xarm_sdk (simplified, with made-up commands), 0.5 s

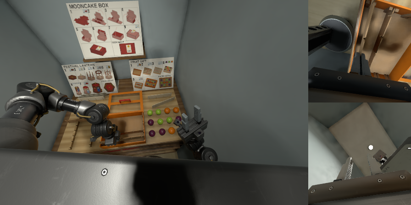R 286 -110 528, 18 29 94, -56 82 -15, 40. L 282 250 142, 1 -5 -100, 98 18 0, 2. Base. Camera 121 3 829, 56 3 -83, 5 -100 0
right.set_servo_cartesian([286.1, -109.6, 527.8, -9.1, 18.0, 31.5])
right.set_gripper_position(311)
left.set_servo_cartesian([281.9, 250.4, 141.6, -179.9, 3.1, 100.2])
left.set_gripper_position(15)
base.move(0.0, 0.0, 0.0)

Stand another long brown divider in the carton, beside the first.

right.set_servo_cartesian([285.9, -108.7, 527.9, -9.2, 18.0, 31.5])
left.set_servo_cartesian([282.3, 254.9, 124.5, -179.9, 2.6, 100.3])
left.set_gripper_position(0)
